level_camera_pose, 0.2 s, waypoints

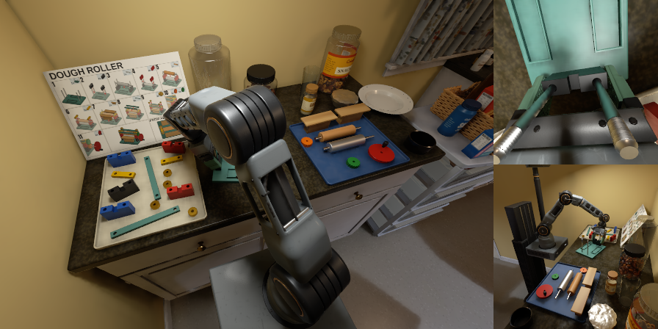R -105 549 481, 43 90 -1, 0 -1 -100, 76. Base. Camera 602, 0 78 63, 100 0 0
R474637370543590499500499400076 B500500500

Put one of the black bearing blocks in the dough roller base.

R474638370543590499500499400091
